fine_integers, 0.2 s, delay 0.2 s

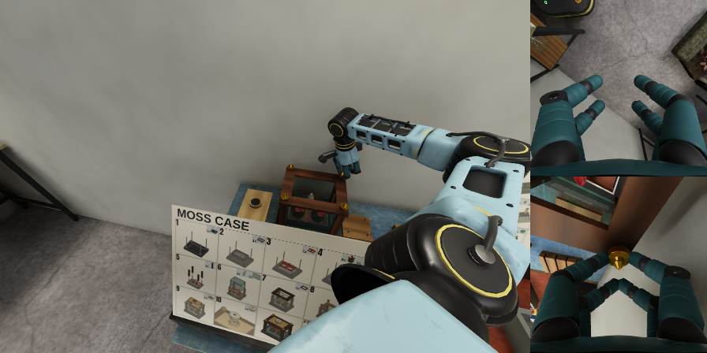R 341 -616 209, -16 -30 -94, 88 -47 0, 19, tips 19 -17 129, 19 18 130, -19 5 127, -19 -5 127. L 444 393 297, 1 0 -100, 10 100 0, 36, tips 19 26 131, 19 -26 131, -19 -26 131, -19 26 131. Base. Head -39 44. Camera 117 -52 699, 56 -45 -70, -62 -78 0
34061,-61571,20851,25063,15114,-4403,1852,1882,-1688,12943,1857,1784,13012,-1857,498,12677,-1857,-487,12674,44405,39265,29701,1529,31324,-5,3561,1876,2563,13118,1857,-2619,13099,-1857,-2610,13133,-1857,2567,13095,0,0,0,-6746,7691

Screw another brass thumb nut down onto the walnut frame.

33492,-61060,20882,28663,8705,-5050,383,1872,639,11857,1857,-1730,11004,-1857,-1973,10996,-1857,1990,10986,44389,39247,29716,1529,31329,0,3555,1878,2560,13106,1857,-2576,13092,-1857,-2589,13115,-1857,2527,13092,-8,-8,2,-6740,7691
